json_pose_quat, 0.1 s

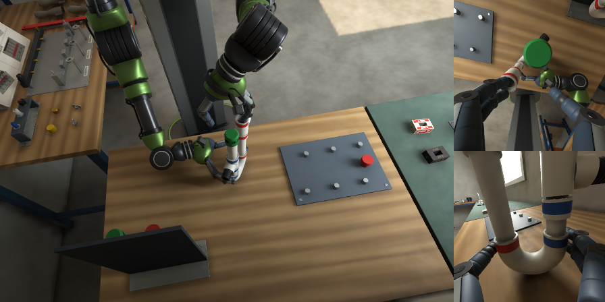R 519 -31 51, 69 71 -11, 72 -70 -1, 96, tips 0 -55 145, 12 60 146, -12 59 146. L 496 -40 262, -1 -4 -100, -11 -99 4, 65, tips 0 42 146, 12 -40 147, -12 -41 147. Base. Camera 890 -160 810, -48 13 -87, 38 92 -7
{"right": {"position": [0.519, -0.031, 0.051], "rotation": [0.264, -0.686, -0.287, -0.614], "gripper": 0.096, "thumb": [0.000, -0.055, 0.145], "index": [0.012, 0.060, 0.146], "middle": [-0.012, 0.059, 0.146]}, "left": {"position": [0.496, -0.040, 0.262], "rotation": [0.018, 0.998, -0.056, -0.002], "gripper": 0.065, "thumb": [0.000, 0.042, 0.146], "index": [0.012, -0.040, 0.147], "middle": [-0.012, -0.041, 0.147]}, "base": [0.000, 0.000, 0.000]}

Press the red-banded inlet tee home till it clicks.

{"right": {"position": [0.518, -0.031, 0.050], "rotation": [0.264, -0.687, -0.287, -0.613], "gripper": 0.082, "thumb": [0.000, -0.014, 0.140], "index": [0.012, 0.021, 0.145], "middle": [-0.012, 0.024, 0.145]}, "left": {"position": [0.495, -0.042, 0.244], "rotation": [0.015, 0.999, -0.052, -0.009], "gripper": 0.066, "thumb": [0.000, 0.043, 0.146], "index": [0.012, -0.041, 0.147]}}
